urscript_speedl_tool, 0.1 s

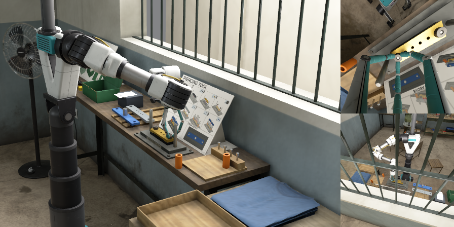R 10 846 2056, 0 100 0, 53 0 85, 19, tips 0 -14 198, 17 6 199, -12 9 199. Base. Camera 916, 0 34 94, 100 -1 0

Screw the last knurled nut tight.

speedl(in_tool([0.008, 0.005, -0.002, 0.00, 0.00, 0.15]), a=5)
rq_move(205)
set_thumb([0.010, -0.004, 0.005])
set_index([-0.010, 0.012, 0.000])
set_middle([-0.007, -0.010, 0.010])
set_base([0.000, 0.000, 0.00])
